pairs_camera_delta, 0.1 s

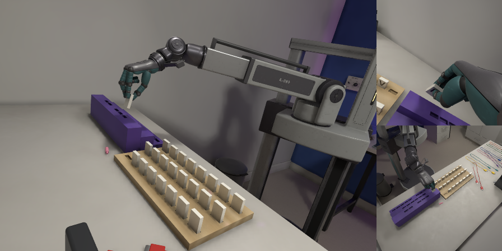R -187 -97 781, -33 94 7, -73 -21 -65, 5, tips 15 37 121, 23 57 122, 6 57 122, -8 28 64, -17 30 56. Base. Camera 1200, 17 -93 -33

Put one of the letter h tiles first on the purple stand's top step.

position x=-13 y=-8 z=+37 rotation rx=-2.3 ry=-0.3 rz=+1.2 grip=-5 thumb thumb_x=+1 thumb_y=+16 thumb_z=-6 index index_x=-1 index_y=-8 index_z=-3 middle middle_x=-1 middle_y=-8 middle_z=-4 ring ring_x=+0 ring_y=+0 ring_z=-2 little little_x=+1 little_y=+0 little_z=+1 | base forward=+0 left=+0 turn_left=+0.0
